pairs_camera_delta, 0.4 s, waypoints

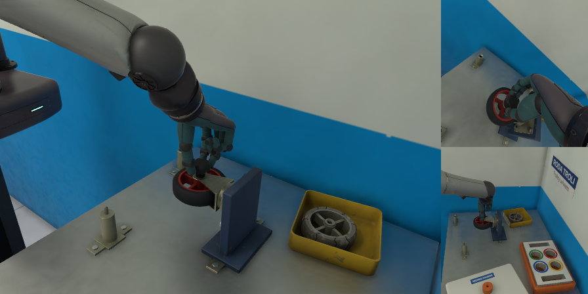R -36 27 605, -4 88 48, 58 -36 73, 28, tips 15 24 126, 24 67 126, 6 67 127, -10 40 66, -22 39 60. Base. Camera 1286, 5 -87 -48

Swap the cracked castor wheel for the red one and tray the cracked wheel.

position x=+0 y=+1 z=+0 grip=-18 thumb thumb_x=+5 thumb_y=+44 thumb_z=-21 index index_x=-3 index_y=-19 index_z=-8 middle middle_x=-1 middle_y=-19 middle_z=-11 ring ring_x=+0 ring_y=+0 ring_z=-4 little little_x=+1 little_y=+0 little_z=-4 | base forward=+0 left=+0 turn_left=-0.1
